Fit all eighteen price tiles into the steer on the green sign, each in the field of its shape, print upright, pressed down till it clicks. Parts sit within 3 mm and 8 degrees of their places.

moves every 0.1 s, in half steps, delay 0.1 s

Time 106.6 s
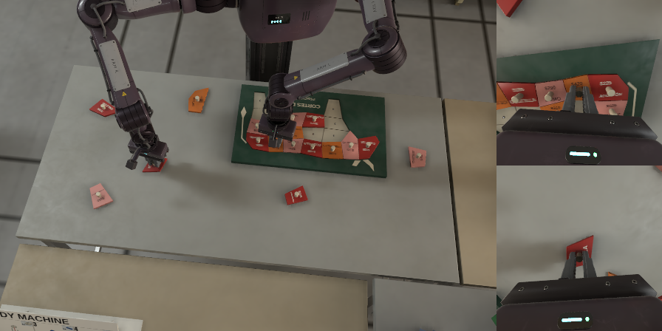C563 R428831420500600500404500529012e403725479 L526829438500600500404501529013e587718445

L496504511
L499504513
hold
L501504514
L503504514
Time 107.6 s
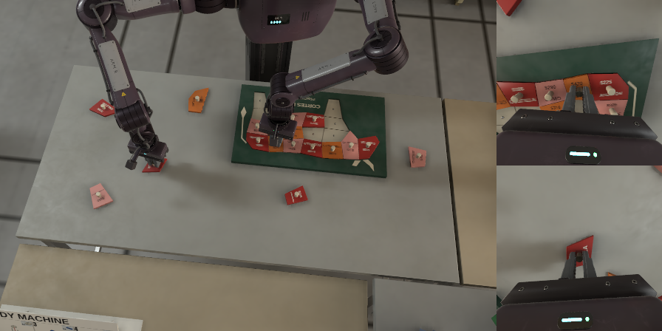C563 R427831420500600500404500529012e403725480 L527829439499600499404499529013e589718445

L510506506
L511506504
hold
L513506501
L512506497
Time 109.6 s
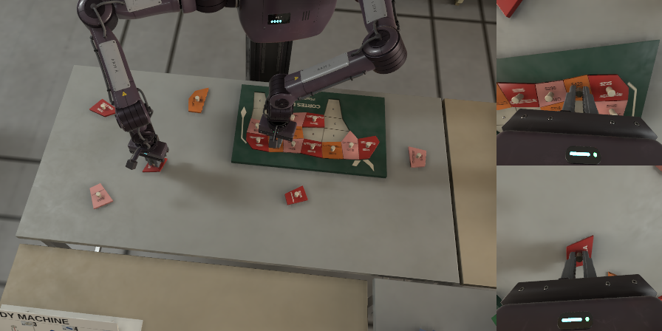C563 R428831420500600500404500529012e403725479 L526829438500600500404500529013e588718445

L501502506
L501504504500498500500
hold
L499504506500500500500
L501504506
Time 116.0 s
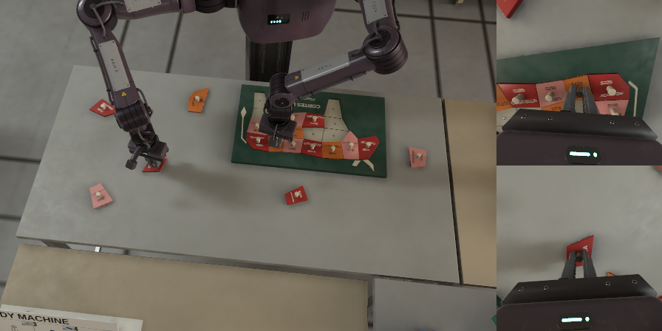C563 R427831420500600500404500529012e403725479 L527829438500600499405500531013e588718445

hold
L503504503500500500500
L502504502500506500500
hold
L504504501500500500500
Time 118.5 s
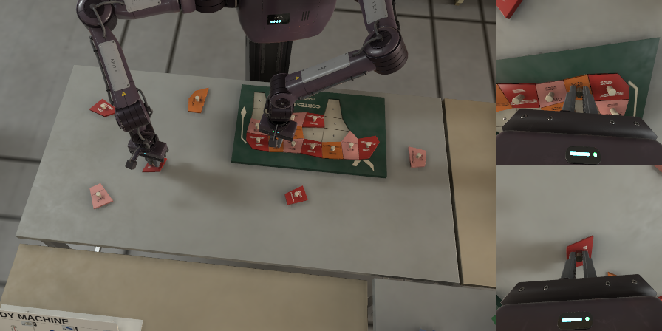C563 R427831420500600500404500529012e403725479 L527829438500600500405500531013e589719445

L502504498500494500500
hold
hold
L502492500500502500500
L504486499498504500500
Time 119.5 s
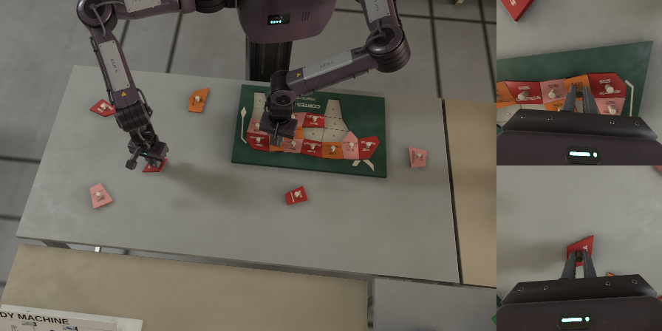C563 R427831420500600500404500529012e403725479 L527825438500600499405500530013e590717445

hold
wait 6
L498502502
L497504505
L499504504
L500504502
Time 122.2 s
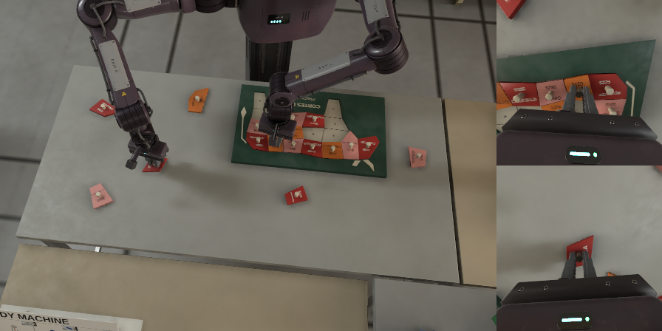C563 R428831420500600500404500529012e403725479 L526828438500600499405500530013e589718445

L500532502
L500534502
hold
L500500498500500500500
R500500500
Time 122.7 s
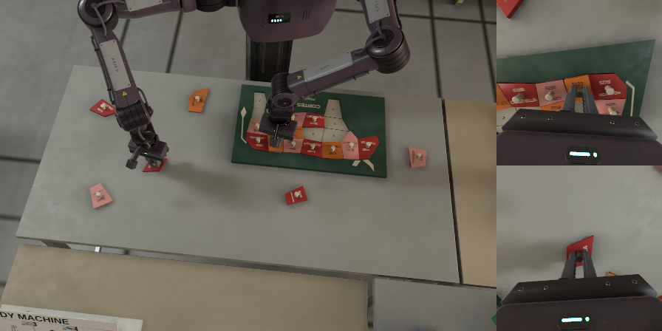C563 R428831420500600500404500529012e403725479 L526828438498600500405498530013e590719445

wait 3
L500502500
L500504500
hold
hold
L500504502
L502504502
hold
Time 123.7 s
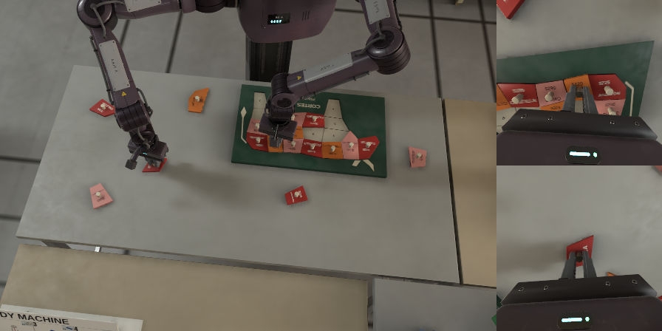C563 R427831420500600500404500529012e403725479 L526828438498600500405498530013e590719445

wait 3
L503504503
L502506502
L504504499
L502504500
hold
L500504500
hold
L498506500
L498504502
hold
L501504504
hold
L501504506
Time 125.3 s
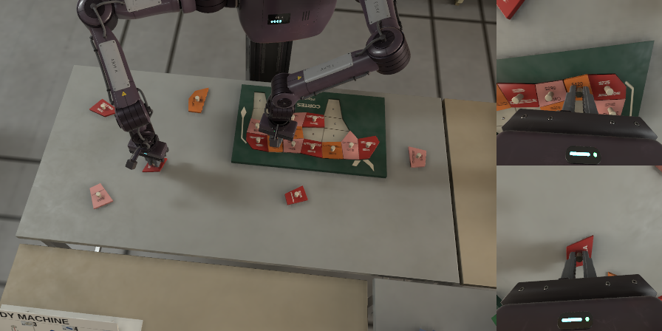C563 R427831420500600500404500529012e403725479 L526828438498600500405498530013e590719445

L503504505
L505504503
hold
L507506503
L506506501
L506504499
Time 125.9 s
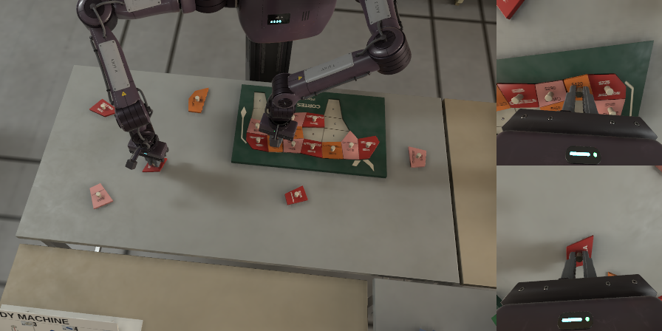C563 R427831420500600500404500529012e403725479 L526828438497600500405497530013e591719445

L505504497
hold
L505506495
L503506493
L501504494
L500504492
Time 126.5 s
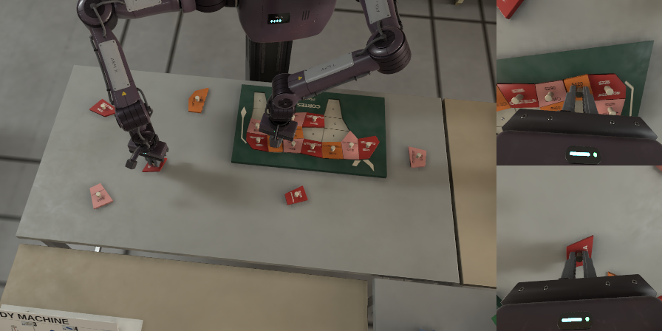C563 R427831420500600500404500529012e403725479 L526828438497600500405497530013e591719445

L498504492
L497504495
L497504497
L498504498
L500504502498500500500
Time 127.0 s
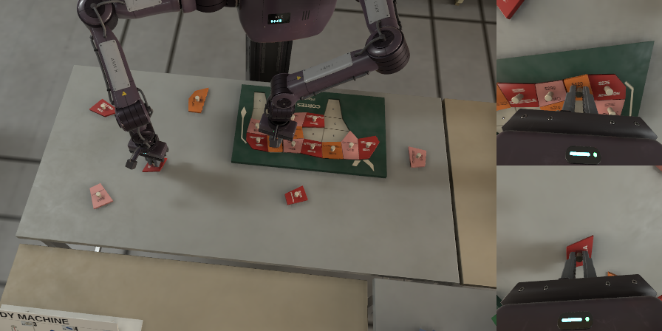C563 R427831420500600500404500529012e403725479 L526828438498600500404498529013e590719445

L501504504498498500500
L501502506
L503504505
hold
L501504506500502498500
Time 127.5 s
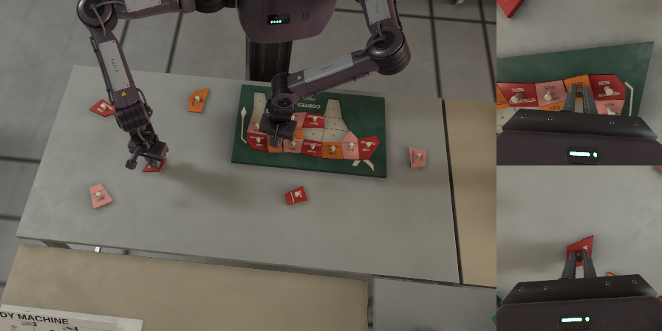C563 R427831420500600500404500529012e403725479 L526828438497600499404498529013e590719445

hold
L504504507
hold
L504504509
L506506507
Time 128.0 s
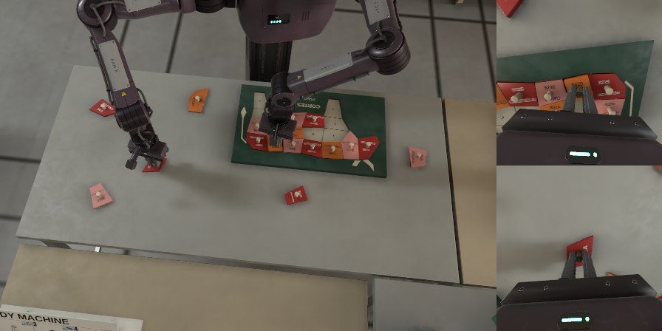C563 R427831420500600500404500529012e403725479 L526828438498600499404498529013e590719445

L507504505
hold
L509506502
L510506500
L512506499
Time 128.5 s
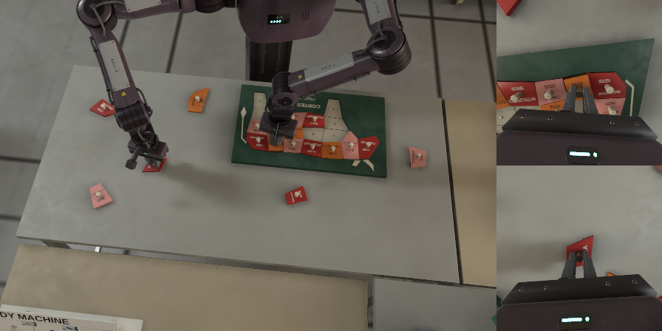C563 R427831420500600500404500529012e403725479 L526828439497600499404497530013e591719445

L512504499
L510504500
L506504501
L504504501500502498500
hold
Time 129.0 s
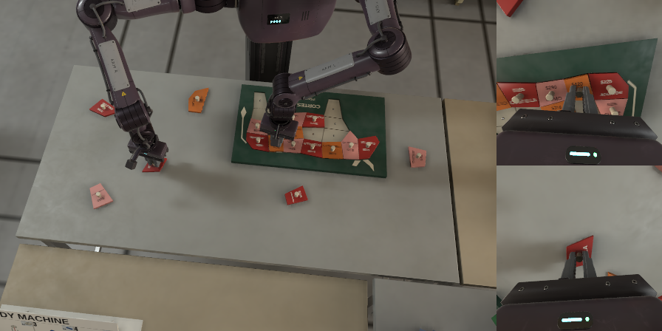C563 R427831420500600500404500529012e403725479 L527829438498600499405498531013e591719445

L503504503500504500500
hold
L503506503
L502508502
L503508503
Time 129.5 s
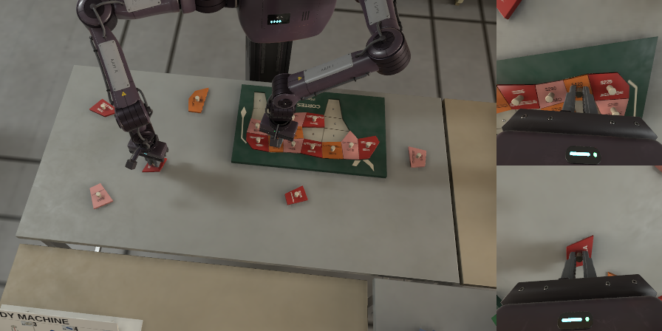C563 R427831420500600500404500529012e403725479 L527829438498600499405498532013e591719445

L503510503
L505512503500500498500
L504514501
L504516501
L505516503
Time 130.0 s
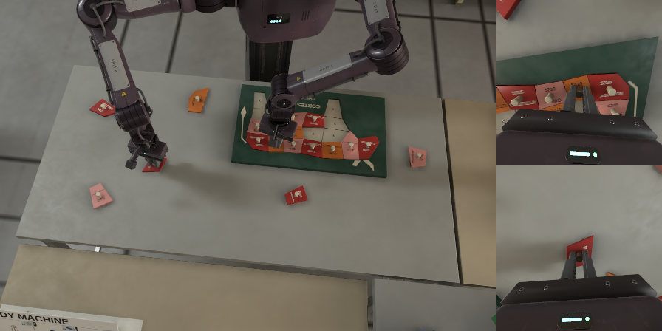C563 R427831420500600500404500529012e403725479 L526830438499600499405499532013e590720445

L505518503500502500500
L505520503
L505520503
L502500500500500500500
hold
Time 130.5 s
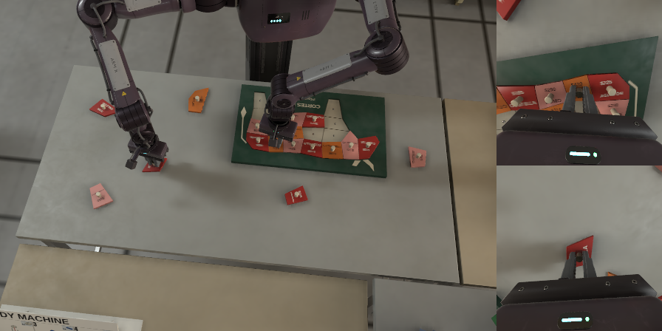C563 R427831420500600500404500529012e403725479 L526830438499600499406499533013e590720445

hold
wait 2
L502498502500500500500
L502496502502500498500
hold
hold
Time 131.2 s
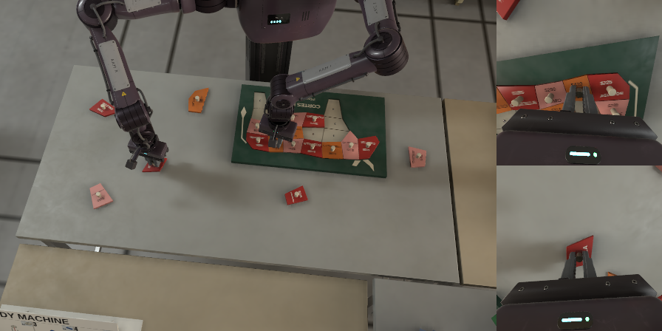C563 R427831420500600500404500529012e403725479 L526830438499600500406500533013e589720445

L502496502500500500518
R500498502 L502498502
R500488502
R502474502
R511462502500504500500
R526456507500510500500 L500496502
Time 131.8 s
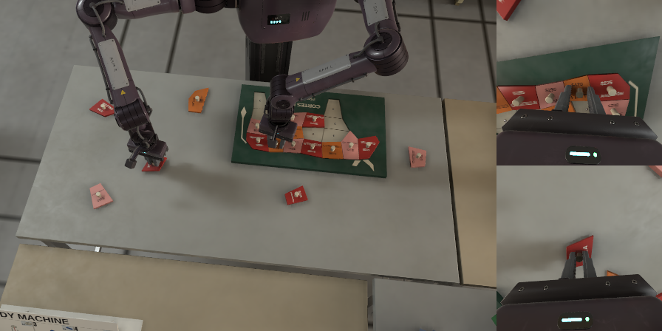C563 R427829420500600500404500529012e403725481 L527829438500600500406500533031e589720445

R558456512500522500500 L500480502
R589460515500534500500 L502462502
R612470522500544502500 L513458501
R623480526502548500500 L526464498
R625488529502550500500 L561472488
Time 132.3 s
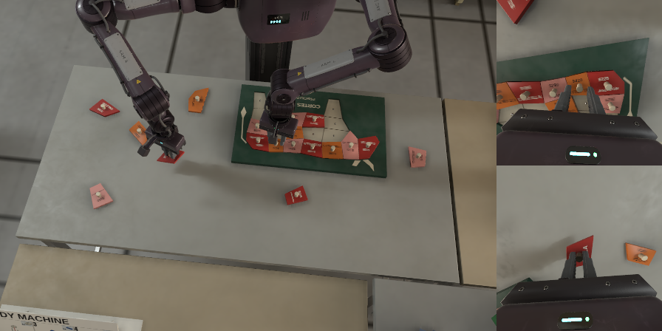C563 R446819423500600500415500552012e404724477 L527823438499600500406500533031e591716445

R624492534500550500500 L592476482
R623496536500550498500e547486418 L614480479
R622498541500550498500e560486411 L626482476
R618498541500550500500e577490405 L628488476
R617502546500550500500 L628496476
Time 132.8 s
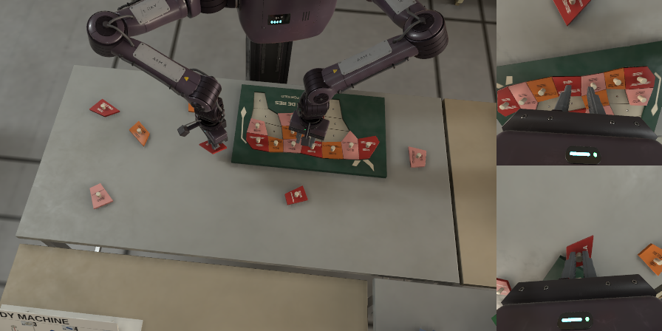C563 R479817431500600500447500585012e416720455 L552817432499600500406499533031e614709451

R615504548500550500500 L628500476e574488549
R614506551500550500500 L626500476e569494550
R610508553500548498500 L622500477e567512551
R604508553502546498500e618512449 L616500476e562526550
R586506544502538498500e605502464 L595500483e546528539
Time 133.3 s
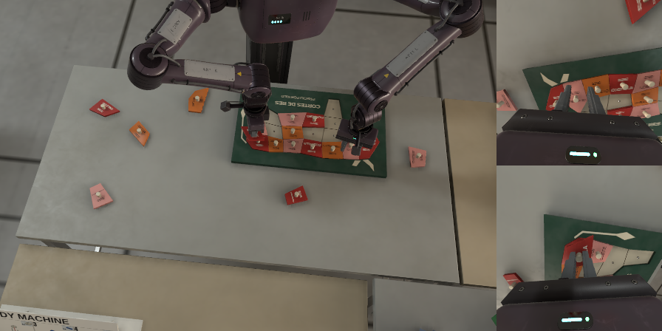C563 R511819444500600500491500600012e444723432 L587816425499600500406499533031e636707466

R561506534500528500500e585490479 L569498489
R533504521500518500500e553490488 L539498493
R512502510500508498500 L516498497e502502502
R501502504
L498498502
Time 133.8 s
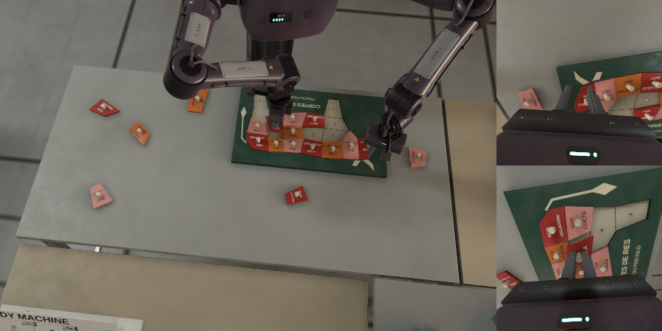C563 R526820452500600500514500599012e464722426 L604816421499600500406499533031e643710473

hold
hold
L498500502
hold
R496500501 L496498501
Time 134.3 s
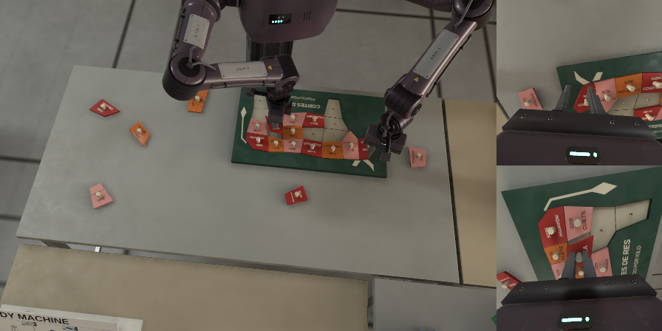C563 R526820452500600500514500599012e463723426 L604816421499600500406499533031e644710473

R494500501 L494498499
Re500494500
hold
hold
R498508502
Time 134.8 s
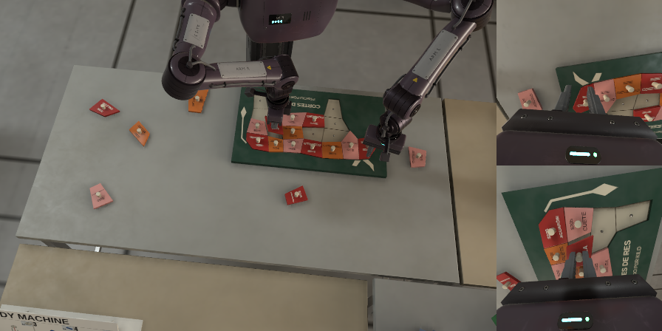C563 R526821452500600500514500599012e463722426 L604816421499600500406499533031e643710473

R497518503
R496522501
R496520501
R498514502
hold
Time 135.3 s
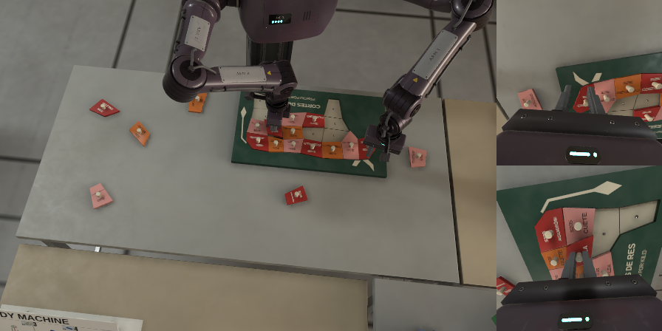C563 R525826452500600500514500599012e464725426 L604816421499600500406499533031e643710473

hold
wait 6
R500502502
R500504502500502500500
R498506500
R498508500
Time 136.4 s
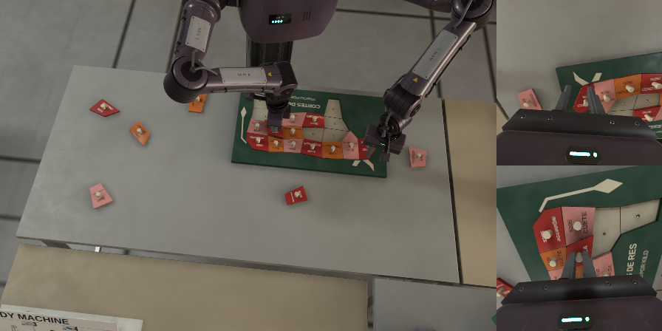C563 R526826452500600500514500599012e464726426 L604816421499600500406499533031e643710473

R498512502
R498518502
R496522501
R496528501
R496530501
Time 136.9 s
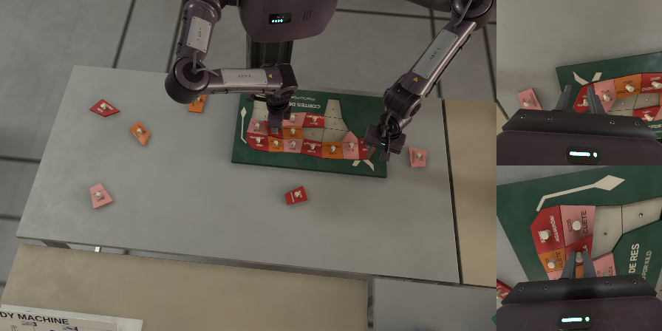C563 R526828452500600499514501599012e465727426 L604816421499600500406499533031e643710473

R496528501
R494518501 L500500498
R494508501
R494506501
hold
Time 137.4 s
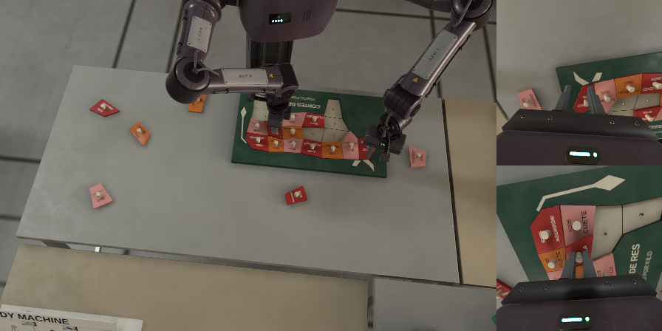C563 R526828452500600499514501599012e465727426 L604817421499600500406499533031e643711472

hold
hold
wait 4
R497506503
R496504501
R496504499
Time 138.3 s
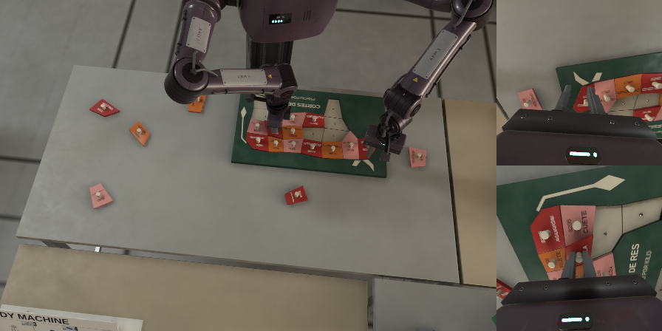C563 R526828452501600500515500599012e464727426 L604816421499600500406499533031e643710473

R494506499
hold
R494504501
R492504502
R493506504
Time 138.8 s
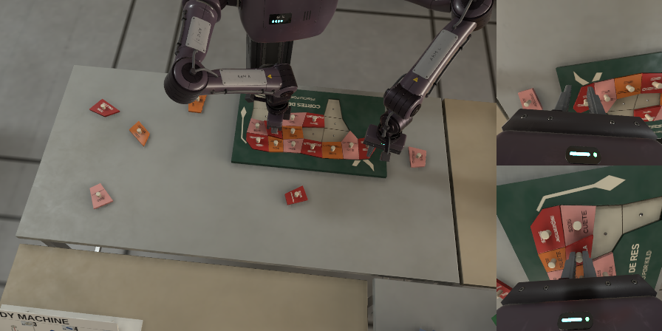C563 R526828452501600500514500599012e464727426 L604816421499600500406499533031e643710473

hold
R493504506
R495504507
R497506507
R499506506
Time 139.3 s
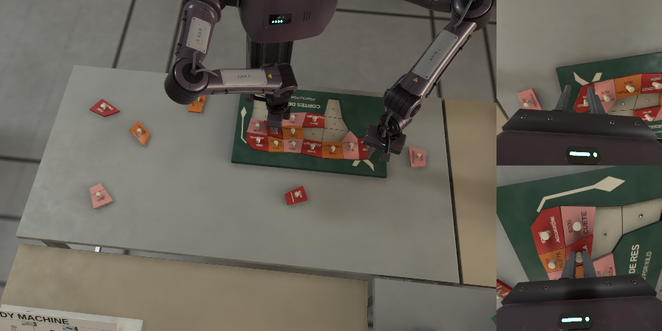C563 R526828452500600499514501599012e464727426 L604816421499600500406499533031e643710473

R503504505
hold
R500504502
R498504502
hold
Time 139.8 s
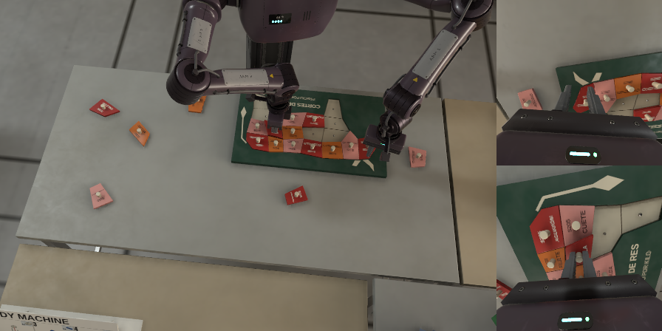C563 R526828452500600500515500599012e466728426 L604816421499600500406499533031e643710473

R496504501
R498504500
R498506500
R498506502500502500500
R498508502
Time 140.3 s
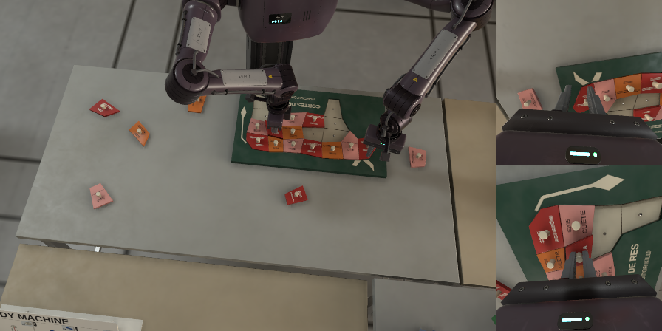C563 R526828452501600500515500599012e465728426 L604816421499600500406499533031e643710473

R498510502502500502500
hold
R497512503
R497514503
hold
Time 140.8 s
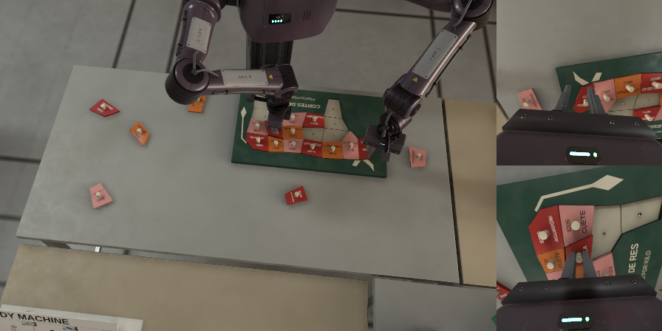C563 R526828452500600501515499599012e465728426 L604816421499600500406499533031e643710473

R496516501502502502500
R496518501
R495520503
R495520503500500502500
R495522503
